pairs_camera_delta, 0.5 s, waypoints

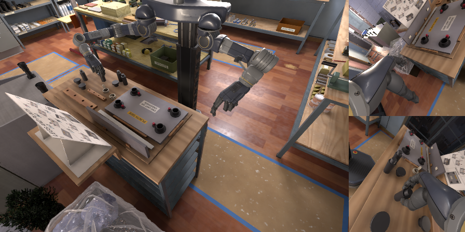R -513 -299 1181, 4 66 75, 69 52 -50, 23, tips 14 26 124, 25 63 126, 7 64 125, -9 40 59, -21 39 53. L 222 -35 740, 4 66 75, 92 -32 24, 96, tips 15 12 123, 23 -106 124, 6 -106 125, -10 -40 66, -22 -39 60. Base. Camera 1605, -4 -67 -75

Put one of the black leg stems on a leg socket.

R: position x=+33 y=+4 z=-72 rotation rx=-0.1 ry=-0.1 rz=+0.0 grip=-15 thumb thumb_x=+4 thumb_y=+33 thumb_z=-12 index index_x=-3 index_y=-17 index_z=-6 middle middle_x=-2 middle_y=-14 middle_z=-7 ring ring_x=+0 ring_y=+0 ring_z=-2 little little_x=+0 little_y=+0 little_z=-1 | L: position x=+0 y=+0 z=+0 thumb thumb_x=+0 thumb_y=+0 thumb_z=+0 index index_x=+0 index_y=+0 index_z=+0 ring ring_x=+0 ring_y=+0 ring_z=+0 little little_x=+1 little_y=+1 little_z=+0 | base forward=+0 left=+0 turn_left=+0.0
